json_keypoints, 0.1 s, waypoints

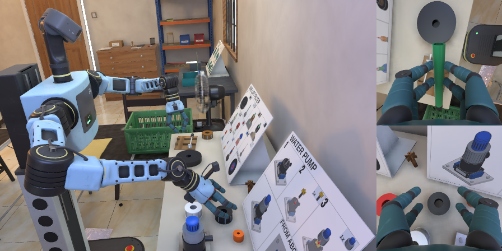R 570 -336 864, 68 16 -72, 22 -98 0, 67, tips 19 -42 131, 19 42 131, -19 42 131, -19 -42 131. L 456 162 901, 13 -24 -96, -99 -9 -11, 13, tips 19 14 130, 19 -16 131, -19 -15 131, -19 14 130. Base. Camera 450 -1060 1451, 4 91 -40, 100 -7 -7
{"right": {"points": [488.5, -355.2, 950.5, 560.2, -293.6, 864.5, 579.6, -378.9, 864.2], "thumb": [18.6, -41.8, 131.1], "index": [18.6, 41.9, 131.2], "middle": [-18.6, 41.9, 131.2], "ring": [-18.6, -41.9, 131.2]}, "left": {"points": [441.0, 190.2, 1016.8, 439.9, 160.4, 899.4, 472.9, 163.2, 903.1], "thumb": [18.6, 13.9, 129.8], "index": [18.6, -15.7, 130.8], "middle": [-18.6, -15.5, 130.7], "ring": [-18.6, 14.2, 130.2]}, "base": [0.0, 0.0, 0.000]}

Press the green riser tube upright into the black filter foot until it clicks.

{"right": {"points": [490.2, -355.2, 950.1, 561.1, -294.1, 863.4, 580.5, -378.5, 863.1], "thumb": [18.6, -41.9, 131.1], "index": [18.6, 41.5, 131.5], "middle": [-18.6, 41.5, 131.5], "ring": [-18.6, -41.5, 131.5]}, "left": {"points": [429.1, 184.6, 1029.9, 453.7, 132.6, 924.1, 472.5, 138.2, 927.7], "thumb": [18.6, -9.7, 116.8], "index": [18.6, 22.1, 105.9], "middle": [-18.6, 22.1, 105.9], "ring": [-18.6, -21.7, 106.8]}, "base": [-0.2, 0.8, 0.000]}
